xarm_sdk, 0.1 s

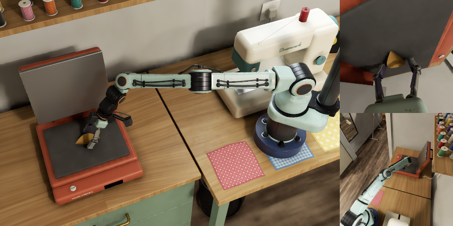R 289 -568 73, 34 -40 -85, 76 64 0, 56. Camera 913 -33 1143, -59 -24 -77, -38 92 0
arm.set_servo_cartesian([289.3, -567.9, 72.8, 179.7, 32.1, 130.0])
arm.set_gripper_position(514)

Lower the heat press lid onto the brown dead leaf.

arm.set_servo_cartesian([286.8, -564.6, 79.8, 183.3, 33.1, 134.4])
